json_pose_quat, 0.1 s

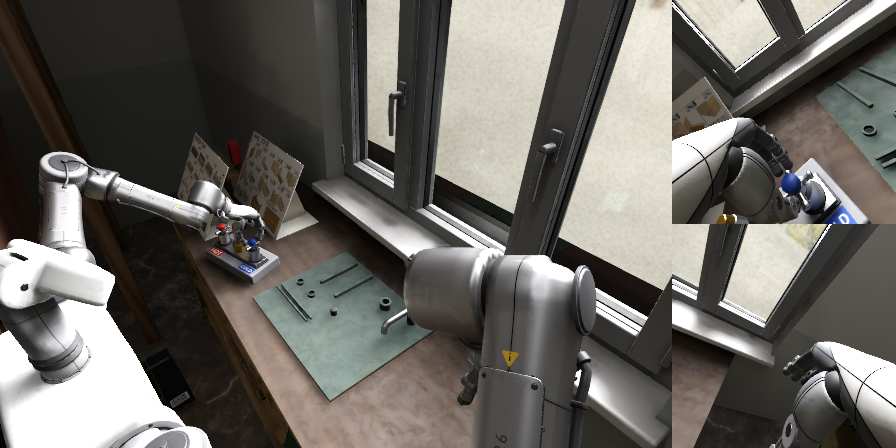R 454 -480 1224, 0 1 -100, 88 -48 0, 104, tips 9 -10 133, 25 112 135, 7 113 135, -11 113 131. L 603 406 913, -1 0 -100, -100 4 1, 33, tips 15 -26 134, 25 -76 135, 7 -76 136, -11 -43 71. Base. Camera 101 -566 1690, 55 61 -57, 71 -70 -5
{"right": {"position": [0.454, -0.480, 1.224], "rotation": [0.002, -0.859, -0.512, -0.002], "gripper": 0.104, "thumb": [0.009, -0.010, 0.133], "index": [0.025, 0.112, 0.135], "middle": [0.007, 0.113, 0.135], "ring": [-0.011, 0.113, 0.131]}, "left": {"position": [0.603, 0.406, 0.913], "rotation": [0.004, 0.694, -0.720, -0.005], "gripper": 0.033, "thumb": [0.015, -0.026, 0.134], "index": [0.025, -0.076, 0.135], "middle": [0.007, -0.076, 0.136], "ring": [-0.011, -0.043, 0.071]}, "base": [0.000, 0.000, 0.000]}

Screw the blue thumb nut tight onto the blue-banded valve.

{"right": {"rotation": [0.003, -0.859, -0.512, -0.003]}, "left": {"position": [0.604, 0.405, 0.913], "rotation": [0.002, 0.827, -0.561, -0.002], "thumb": [0.014, -0.026, 0.134], "middle": [0.007, -0.075, 0.135]}}
